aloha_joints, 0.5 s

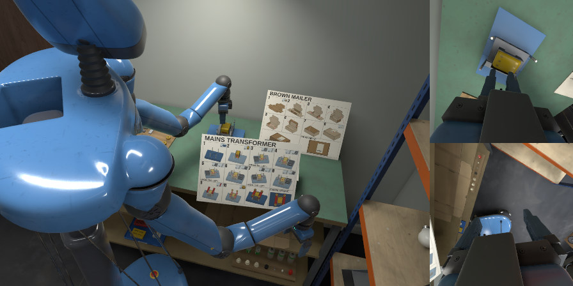R joints 3 27 81 0 -108 -3, 590 -242 906, 0 0 -100, 0 -100 0, 94. L joints 27 40 74 0 -111 -47, 595 475 985, 4 2 -100, -35 -94 -3, 26. Torso joints 708. Base. Camera 34 -693 1936, 31 69 -65, 92 -38 4
[0.467, 0.691, 1.290, 0.003, -1.933, -0.825, 0.27, 0.051, 0.471, 1.416, 0.000, -1.888, -0.051, 1.00, 0.708, 0.000, 0.000, 0.000]

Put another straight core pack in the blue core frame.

[0.657, 0.513, 1.562, -0.003, -1.937, -0.645, 0.27, 0.050, 0.471, 1.417, -0.001, -1.888, -0.051, 1.00, 0.708, 0.000, 0.000, 0.000]
